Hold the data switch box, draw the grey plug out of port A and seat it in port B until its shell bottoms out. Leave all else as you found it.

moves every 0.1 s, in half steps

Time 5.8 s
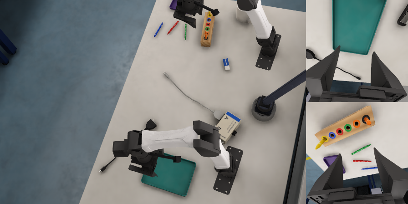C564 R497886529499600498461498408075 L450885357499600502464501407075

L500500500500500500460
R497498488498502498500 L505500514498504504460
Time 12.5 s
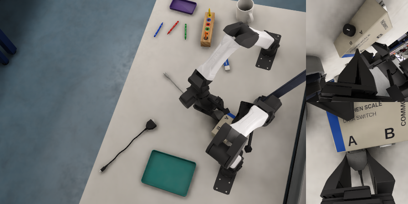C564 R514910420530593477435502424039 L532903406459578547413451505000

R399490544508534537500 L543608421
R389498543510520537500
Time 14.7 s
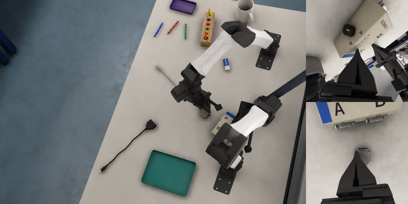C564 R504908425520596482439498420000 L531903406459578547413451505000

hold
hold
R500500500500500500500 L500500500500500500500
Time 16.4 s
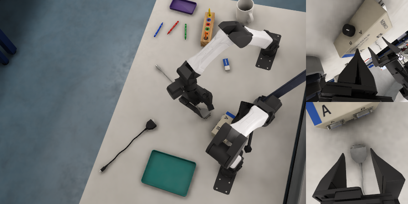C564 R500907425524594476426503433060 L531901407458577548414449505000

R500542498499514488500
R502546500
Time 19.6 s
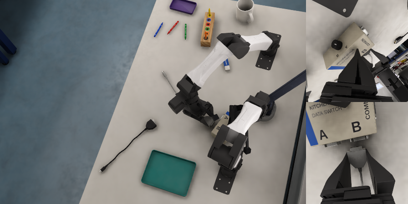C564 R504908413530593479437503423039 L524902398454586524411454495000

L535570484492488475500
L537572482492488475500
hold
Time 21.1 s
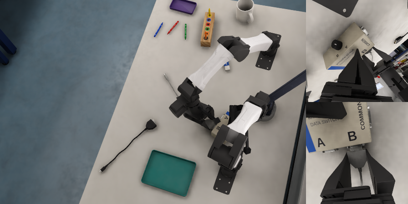C564 R505907409530593480438503422039 L524903397454586523411454496000

R518508473
R518508471
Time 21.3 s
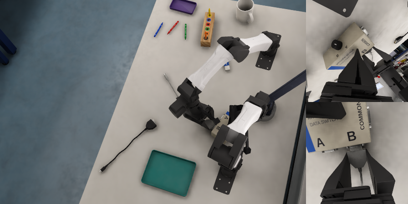C564 R505907409530593480438503422039 L524903397454586523411454496000

R516508469
R514508467
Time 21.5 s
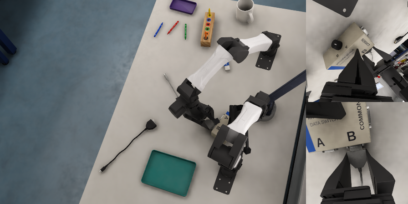C564 R505907409531593481438504422039 L524903397454586523411454496000

R514510465496498494500
hold
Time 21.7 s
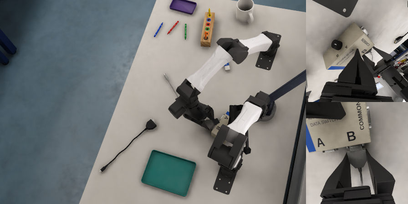C564 R505907409532593481438505422039 L524903397454586523411454496000

hold
R547494455487492491500 L549582481492484465500
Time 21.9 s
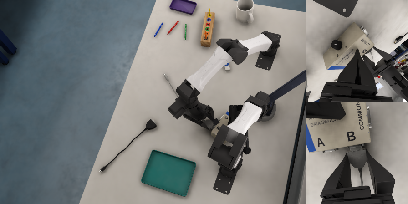C564 R505907409532593482438506422039 L524903397454586523411454496000

R580482443479486485500 L560596476489482459500
R609488431478476472500 L564600474487480457500
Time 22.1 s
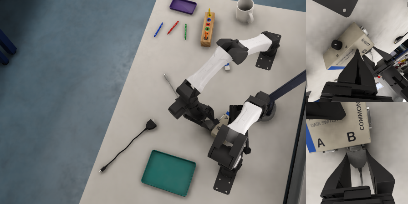C564 R505907409532593481439505421039 L524903397454586523411454496000

R633496423477470460500 L564602474
R500500500500500500500 L500500500500500500510
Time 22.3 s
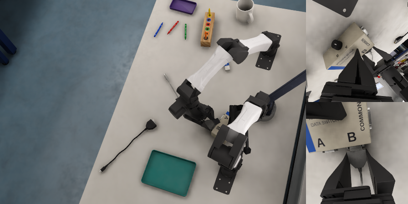C564 R506907409532593481440504420039 L524903397455586523411454496000

L500500500500500500505
hold
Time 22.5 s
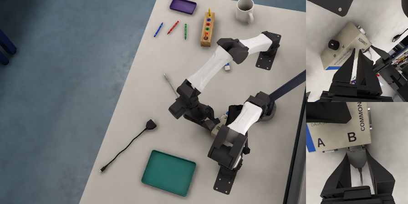C564 R505907409532593481440504420039 L523902398452585524412452496001

hold
hold
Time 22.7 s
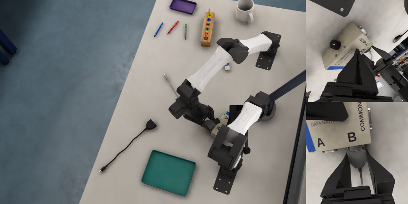C564 R505907409531593481440504420039 L523901398453585524412452496000

R513490487496502500500 L512518501503496490500
R526482476492502499500 L516526503507494486500
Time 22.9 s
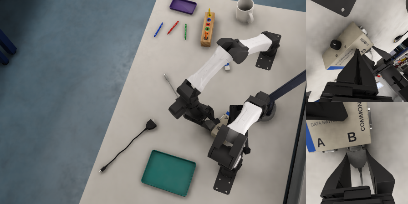C564 R505907409531593481440504420039 L523902398453585524412453496000

R542490469491496491500 L524536500505492482500
R563498462491488481500 L532546494502490476500
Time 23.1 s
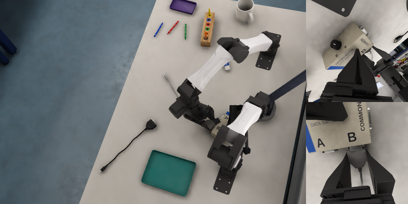C564 R505907409531593480439503421039 L523902398454585525412453495000

R581500451490482473500 L539556490498490474500
R600498442488478465500 L545564487496488472500
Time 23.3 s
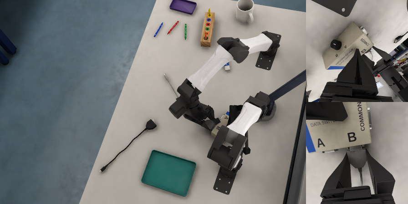C564 R506907409531593481440504420039 L524902398455585525411454495000

R619486434487482459500 L549570485494486470500
R637476431487490455500 L553578481492486465500
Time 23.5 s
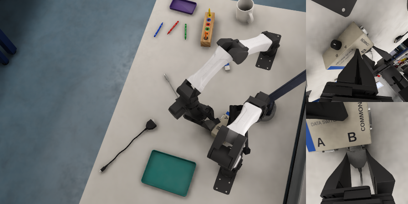C564 R506907409532593481441504419039 L524902398455585525411454496000

R653486430489502447500 L555582480490484463500
R667500433496510440500 L561584482490482461500
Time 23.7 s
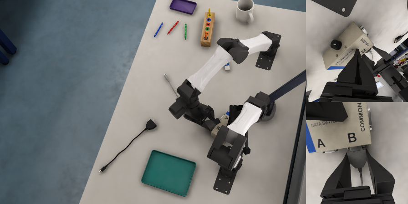C564 R507907409532593481439505421039 L523903398454585525411454496000

R671506435498512440500 L563586482
R671508435496508438500 L563586480491482459500
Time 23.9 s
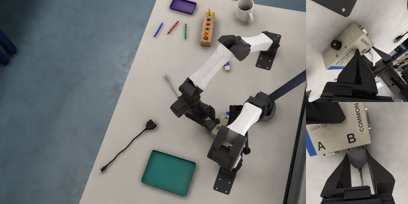C564 R507907409531593479434505425039 L523903398454586524411454496000

R665504431490492439500
R655498424486474443500 L563586480
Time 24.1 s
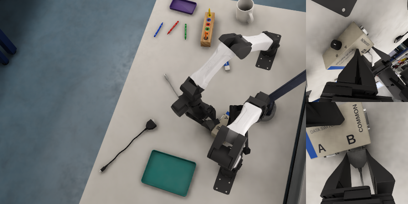C564 R508908408531593478432505427039 L524903398454586524411454496000

R650496420481460447500
R646496413477452448500
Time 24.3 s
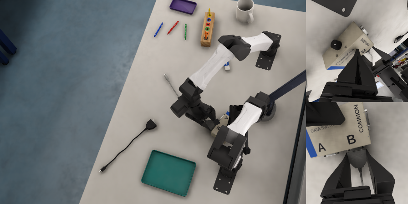C564 R507907408533592480436506424039 L524903398454586524411454496000

R646498417
R649502422481472449500
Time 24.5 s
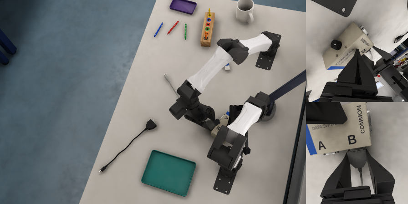C564 R508907408535592481440507420039 L524903398454586524411454496000

R657506428488490445500
R665508435492500443500
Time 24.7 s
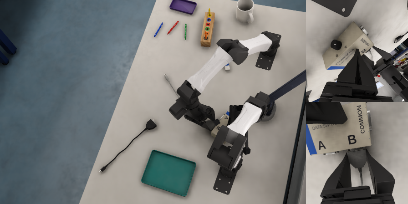C564 R508907408535592481439506421039 L524903398454586524411454496000

R669506435494504441500
R669504431494500441500
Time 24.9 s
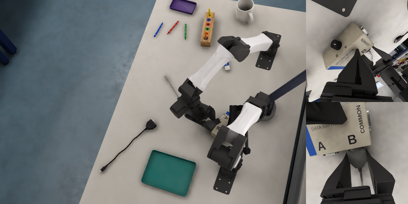C564 R508907408532592479437504422039 L524903398454586524411454496000

R669498425490488439500
R668494417486476439500
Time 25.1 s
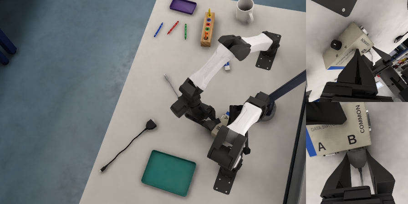C564 R508907408532592478436504423039 L524903398454586524411454496000

R672494415486474437500
R676496415486474435500
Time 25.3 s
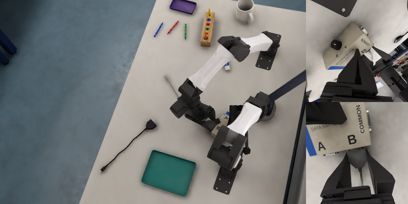C564 R508907408533592479438505422039 L524903398454586524411454496000

R686498418488482431500
R691502422493488429500
R689504424490486431500
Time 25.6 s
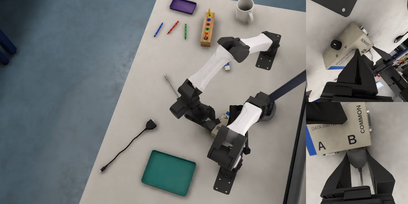C564 R508907408534592480438505421039 L524903397454586524411454496000

R681504426490484435500
R656504436490484443500
R626506446491488455500
R591500456492492467500
R558494464493498482500 L563586482
R534492474493500491500 L561582482492482461500
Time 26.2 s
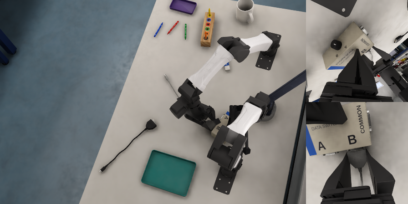C564 R507907408532592479438504422039 L524903397454586524411454496000

R513490485496502498500 L557576486492482463500
R498492494498504504500 L553568487494484466500
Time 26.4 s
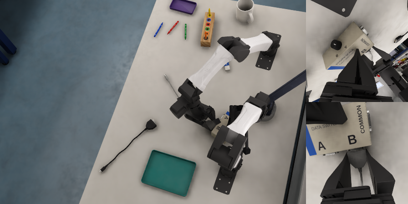C564 R505908408531593478437503423039 L523902398454585525411454496000

R486494501499504508500 L549562489496484468500
R486494503501504508500 L547562489
L549562491496486468500
hold
L547564489
hold
R492494501502504506521
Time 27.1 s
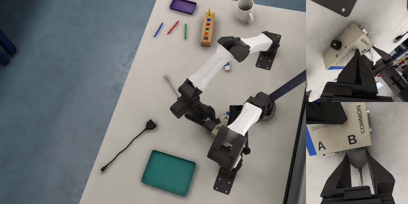C564 R505908408531593478437503423041 L523902398454585525411454496000

R494494500500504504500
R498494496500504500500 L547562489496486470500
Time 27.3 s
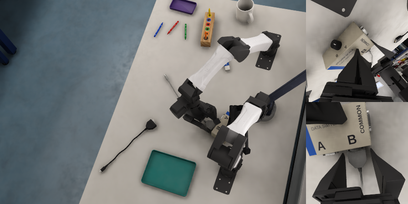C564 R505908408531593478436503423060 L524902398455585525411454496000

L546556495498486472500
R498494498 L542546499500488472500
R494494506502502500500 L536534500501488478500
R487492515506500500500 L528518500501490482500
R485478519 L524498500503492486500
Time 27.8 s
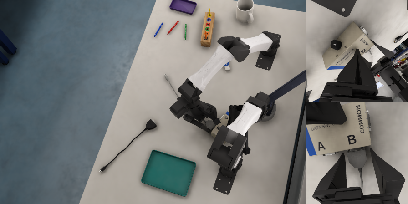C564 R505907409531593478436504423060 L524902398454585525411454496000

R482460523 L524478500503494488500
R478436527500500506500 L526460498
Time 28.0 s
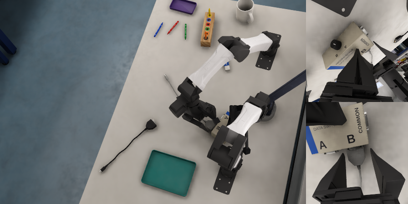C564 R504904408530593478436502423060 L524902398454585525411454495000

R480420535497500512500 L526442494
R489420543 L523432489
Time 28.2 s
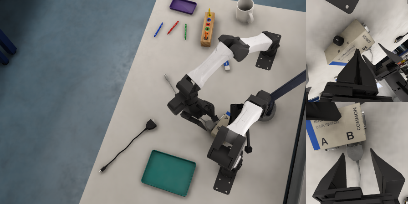C564 R503901410529593477436502424060 L526899399456586526410456494000

R499418550 L515430481
R506416555 L510438477494498500500
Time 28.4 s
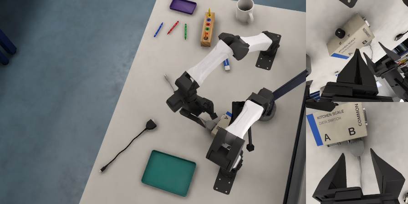C564 R502898412528593477435501424060 L527894399458586528409458493000

R514424555 L506450476492498503500
R517448549 L503464478
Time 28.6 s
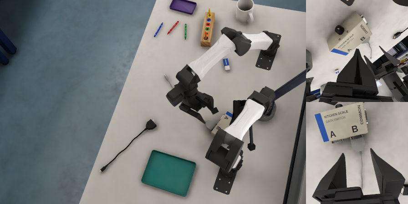C564 R502892415526593475435498424060 L528890399458586527410458494000

R512468537
L499488484494496502500
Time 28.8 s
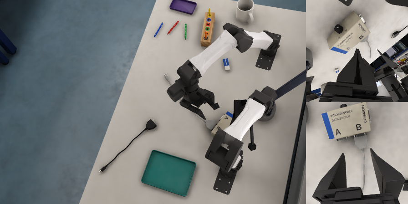C564 R503890417526593475435497424060 L528888398457586527410457494000

hold
L505492492
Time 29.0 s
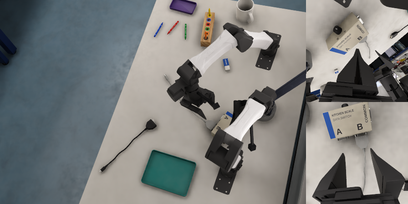C564 R503890417526593475435498424060 L527888397456586525410456494000

hold
hold
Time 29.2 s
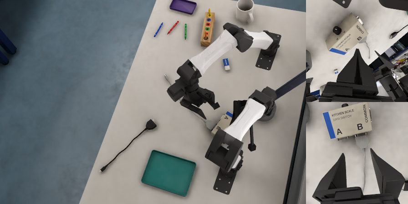C564 R503890417526593475436498424060 L527888397456586525410456494000

hold
hold
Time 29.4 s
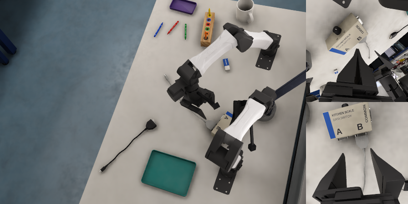C564 R503890417526593475436498424060 L527888397456586525410456494000

hold
hold
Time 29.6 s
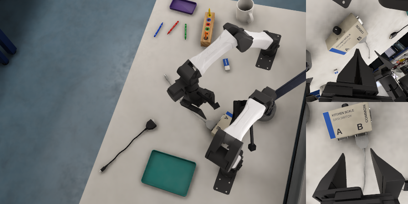C564 R503890417526593475436498424060 L527888397456586525410456494000

hold
hold
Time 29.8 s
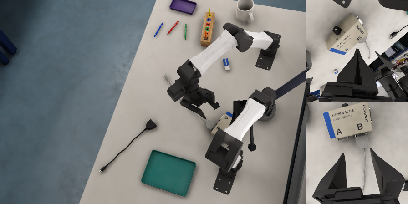C564 R503890417526593475436498424060 L527888397456586525410456494000

done
